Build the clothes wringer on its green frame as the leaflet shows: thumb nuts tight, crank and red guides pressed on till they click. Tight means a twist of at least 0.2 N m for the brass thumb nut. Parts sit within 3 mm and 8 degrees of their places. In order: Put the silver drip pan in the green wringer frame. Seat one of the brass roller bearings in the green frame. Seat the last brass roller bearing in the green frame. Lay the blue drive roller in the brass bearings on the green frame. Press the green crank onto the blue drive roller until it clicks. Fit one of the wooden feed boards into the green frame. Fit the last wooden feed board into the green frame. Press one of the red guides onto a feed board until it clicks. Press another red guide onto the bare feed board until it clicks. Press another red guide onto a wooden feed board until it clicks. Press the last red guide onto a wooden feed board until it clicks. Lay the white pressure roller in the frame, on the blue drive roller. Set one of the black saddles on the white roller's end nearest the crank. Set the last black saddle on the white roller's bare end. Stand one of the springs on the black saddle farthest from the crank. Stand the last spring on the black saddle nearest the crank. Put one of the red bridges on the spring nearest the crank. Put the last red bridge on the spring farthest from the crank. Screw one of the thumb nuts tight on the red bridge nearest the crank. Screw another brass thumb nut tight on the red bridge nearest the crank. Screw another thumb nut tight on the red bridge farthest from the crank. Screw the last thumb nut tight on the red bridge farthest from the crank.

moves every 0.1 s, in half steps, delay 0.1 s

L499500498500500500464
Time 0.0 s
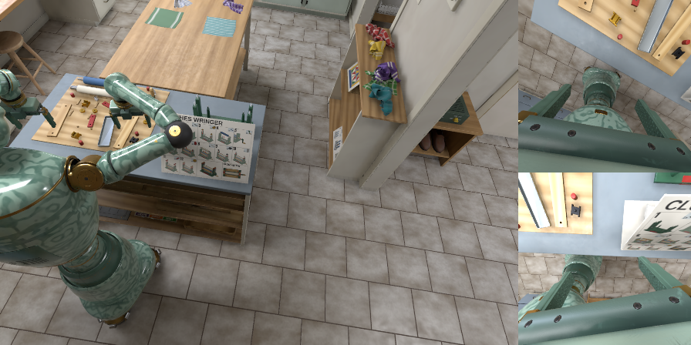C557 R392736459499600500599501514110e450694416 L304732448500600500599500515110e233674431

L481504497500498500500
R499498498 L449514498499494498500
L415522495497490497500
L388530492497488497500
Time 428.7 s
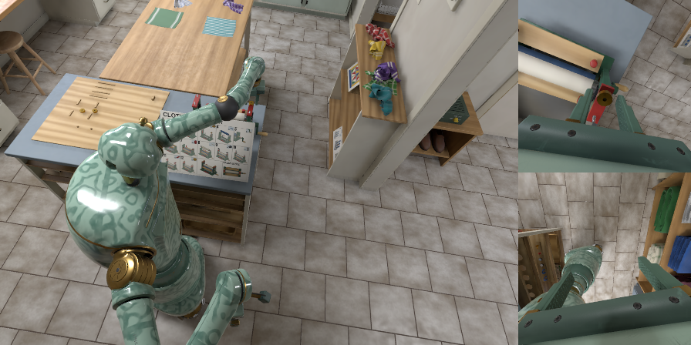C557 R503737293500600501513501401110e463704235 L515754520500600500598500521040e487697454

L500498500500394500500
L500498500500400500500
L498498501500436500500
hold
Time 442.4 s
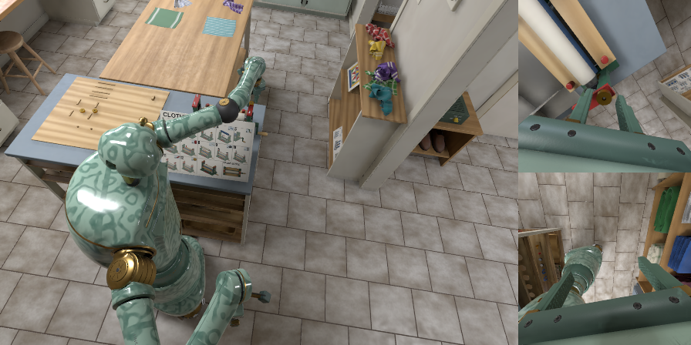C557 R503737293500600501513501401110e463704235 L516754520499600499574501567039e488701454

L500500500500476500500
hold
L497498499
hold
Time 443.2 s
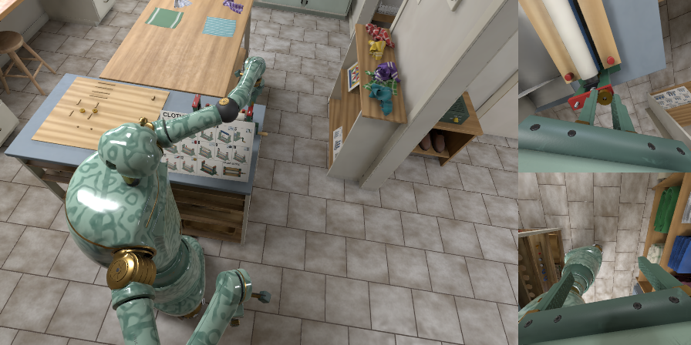C557 R503737293500600501513501401110e463704235 L516754520499600499571502571023e488700454

L501498502501604497500
L501498502499608498500
L500498500500608500500
L500498500500608500500
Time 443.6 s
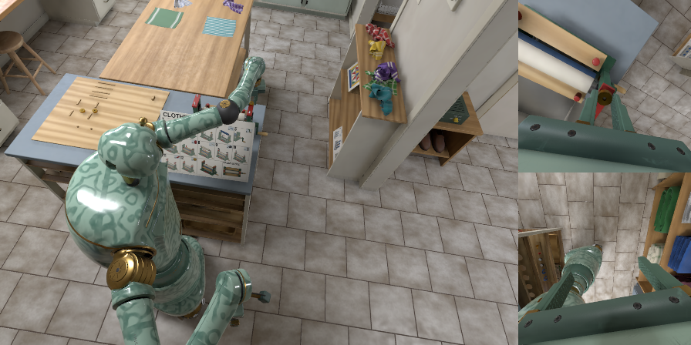C557 R503737293500600501513501401110e463704235 L515754520499600499600501505023e489703454

L500498500499608498500
L500498500499606498500
L500498500499606498500
L502498499499606498500
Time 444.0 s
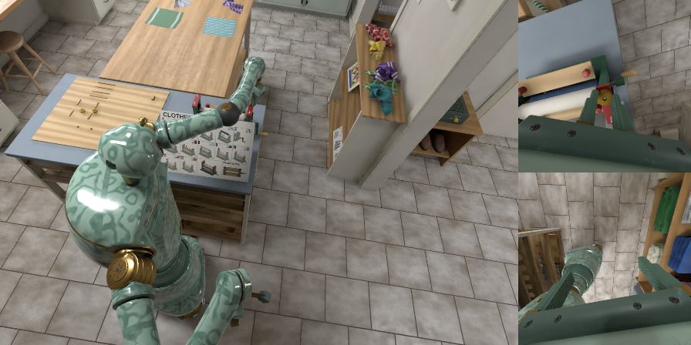C557 R503737293500600501513501401110e463704235 L515755520499600499567500425023e489706454

L502498499499608498500
L500498500499608498500
L499498498499608498500
L499496498501606497500
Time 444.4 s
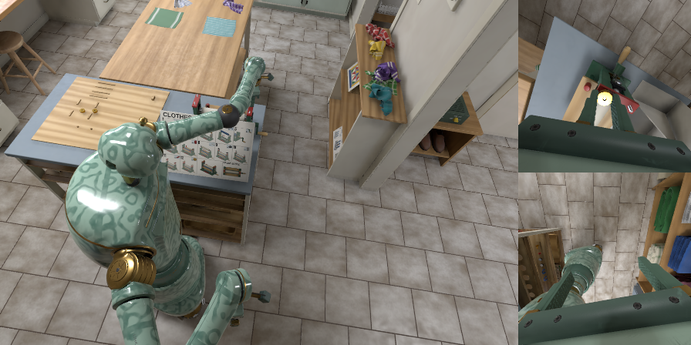C557 R503737293500600501513501401110e463704235 L515755520499600499504499400023e489708454

L500496500502606499500
L502496499502608499500
L500496500500608500500
L500496500500606500500
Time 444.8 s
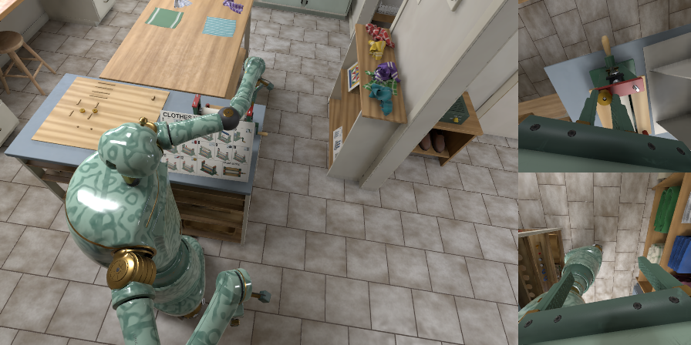C557 R503737294500600501513501401110e463704235 L515755520499600499432499427023e489712454

L499496498499606498500
L499496498499606498500
L502496499501608497500
L500496500501608497500
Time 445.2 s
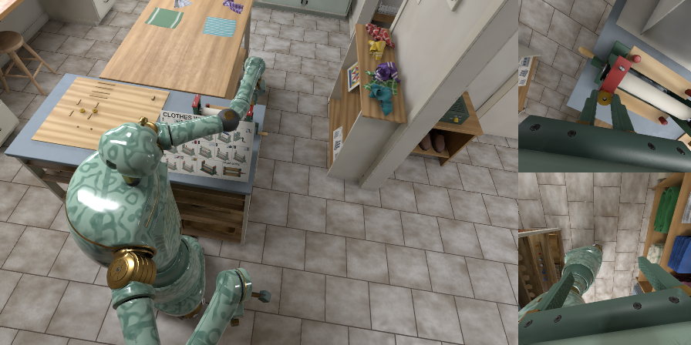C557 R503737294500600501513501401110e463704235 L515755520499600499400499507022e489716456

L499496498501606497500
L499496498502600499500
L499496498502564499500
hold
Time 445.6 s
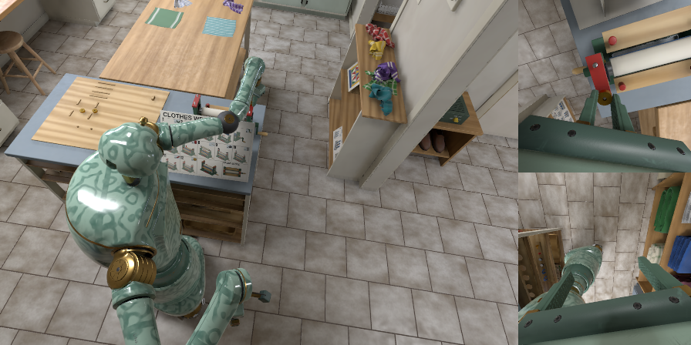C557 R503737294500600501513501401110e463704235 L515755520499600499426500567022e488720456

hold
hold
L499496498500456500517
L499496498500412500500
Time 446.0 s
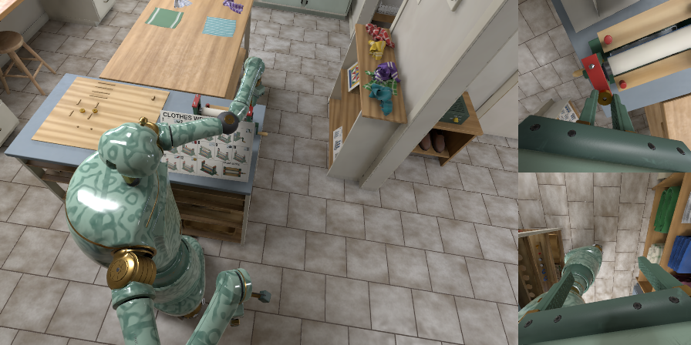C557 R503737294500600501513501401110e463704235 L515755520499600499424500566025e488720456

L500498500500394500500
L500500500500392500500
L498500501500392500500
L498498501500394500500
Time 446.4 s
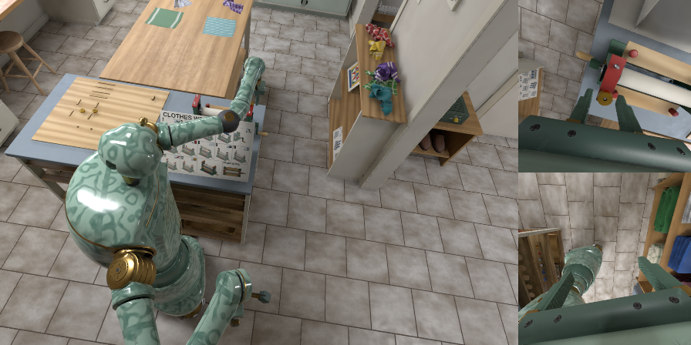C557 R503737293500600501513501401110e463704235 L515755520500600499400500494039e489717455

L498498501499394503500
L500498500499394503500
L498500501500394500500
L500500500502394499500
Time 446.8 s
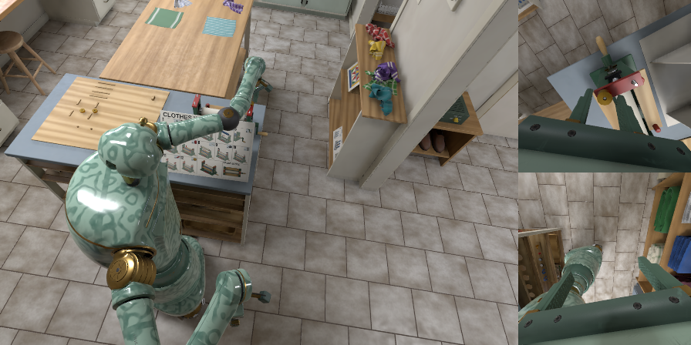C557 R503737293500600501513501401110e463704235 L515755520499600499441499419039e489712455

L499498498501394502500
L499498498500394500500
L500500500500394500500
L498500501500394500500
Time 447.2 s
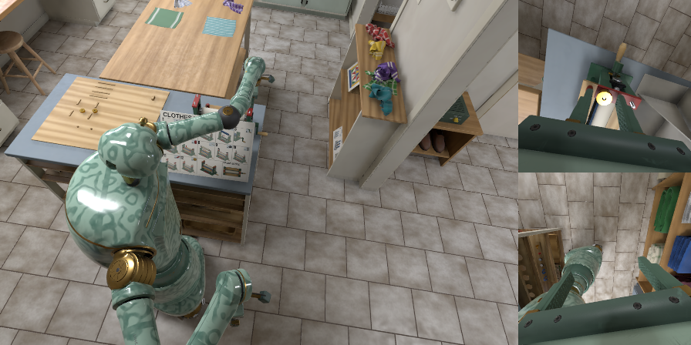C557 R503737293500600501513501401110e463704235 L515755520500600499505499400039e489709454

L498498501500394500500
L499498498500394500500
L500498500501392502500
L498500501501392502500
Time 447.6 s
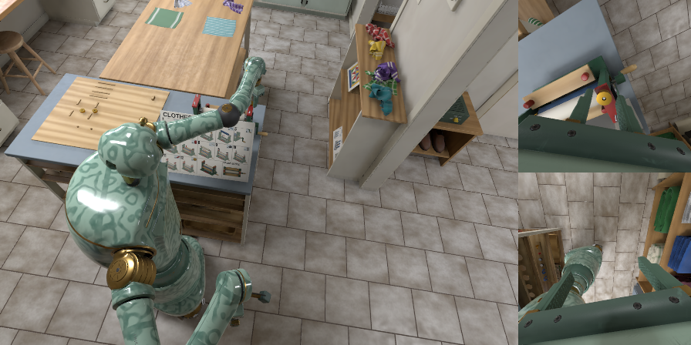C557 R503737293500600501513501401110e463704235 L515754520499600499574500433039e489707454

L498500501500394500500
L500498500500394500500
L500498500500394500500
L500500500500394500500
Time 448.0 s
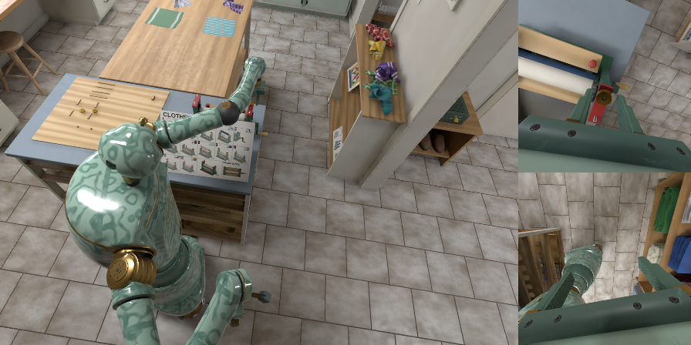C557 R503737293500600501513501401110e463704235 L516754520499600499599501515039e489703454

L500500500500394500500
L498498501501400502500
L497498499501436502500
hold
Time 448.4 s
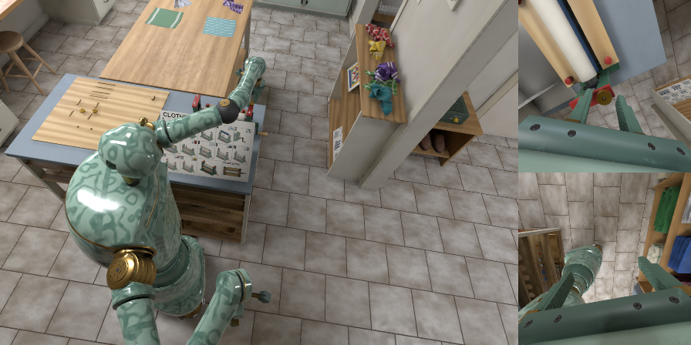C557 R503737293500600501513501401110e463704235 L516754520499600499571502571039e488702454

hold
hold
L500500500499524498460
L500500500499566498500
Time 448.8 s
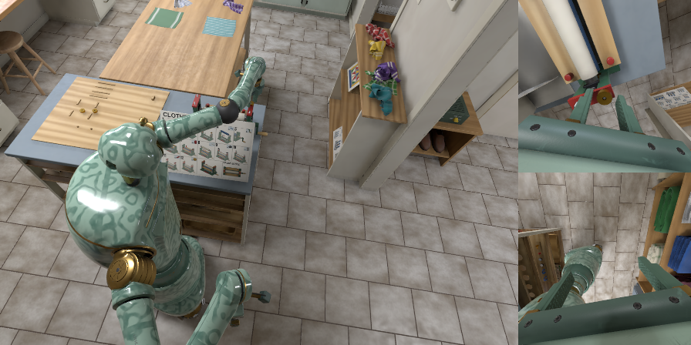C557 R503737293500600501513501401110e463704235 L516754520499600499569502572039e488702454

L500498500500596500500
L501498502500608500500
L501498502499610498500
L501498502499610498500
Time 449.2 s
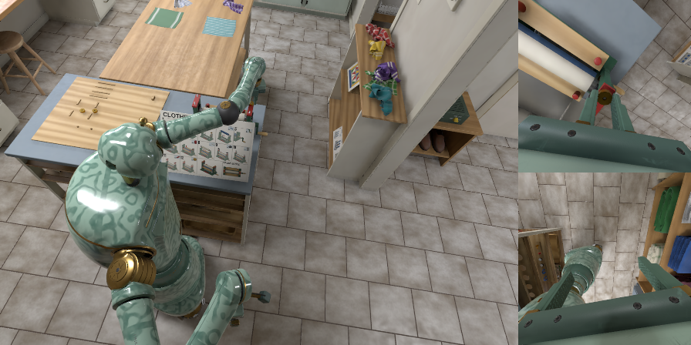C557 R503737293500600501513501401110e463704235 L515755520499600499599501512023e489704454

L500498500499610498500
L500498500499608498500
L500498500499594498500
L500498500499568498500
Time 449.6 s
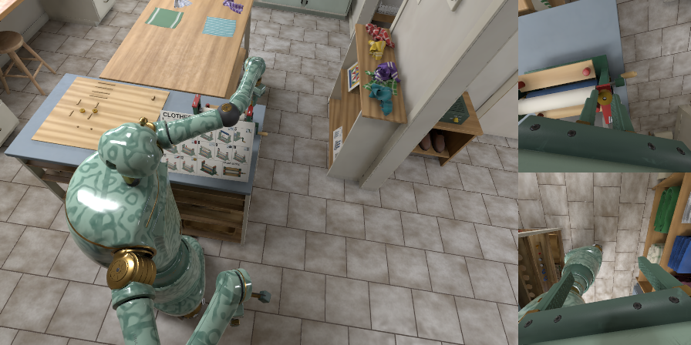C557 R503737293500600501513501401110e463704235 L515755520499600499578500438022e489706454

L500498500499550498500
L502498499499542498500
L500498500499540498500
L500496500499540498500
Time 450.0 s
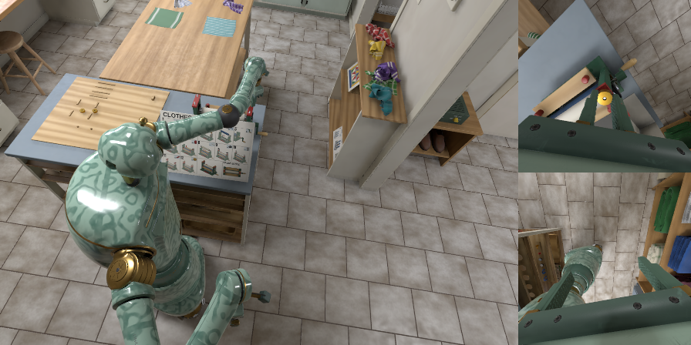C557 R503737293500600501513501401110e463704235 L515755520499600499550500413022e489708454

L500496500500542500500
L500496500502542499500
L500496500502542499500
L501496497500542500500
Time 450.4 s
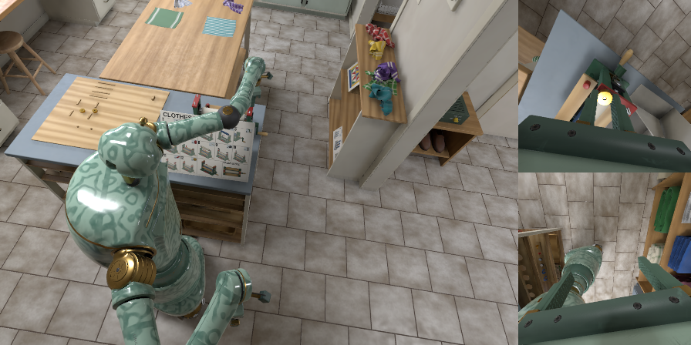C557 R503737294500600501513501401110e463704235 L515755520499600499521499402022e489709454

L501496497500540500500
L499496498499540498500
L499496498499542498500
L499496498500542500500
